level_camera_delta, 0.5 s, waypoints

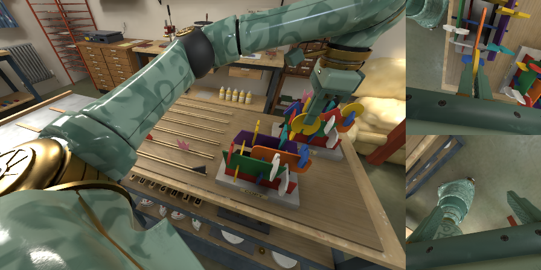R 413 229 -88, 0 100 0, 69 0 -72, 110. L 254 215 309, 0 100 0, 35 0 94, 5. Base. Head 46 41. Camera 521, 0 66 76, 100 0 0

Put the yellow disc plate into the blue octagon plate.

R500500500500500500500 L538539491500500499495 B500500500
